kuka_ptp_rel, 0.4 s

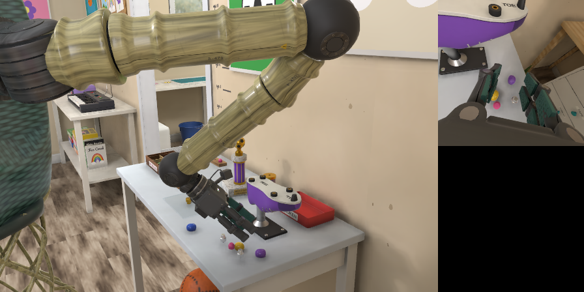R joints 108 60 16 141 24 94 161, 420 -484 847, 35 -63 -69, -88 -48 0, 48. Torso joints 749. Base. Camera -407 -877 1344, 84 46 -29, 48 -88 -3

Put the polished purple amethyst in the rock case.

PTP_REL {A1 1.77, A2 5.71, A3 -2.28, A4 -2.55, A5 -3.94, A6 -2.71, A7 -4.74}
SET_base({forward 0.1, left 0.0, turn_left 0.05})
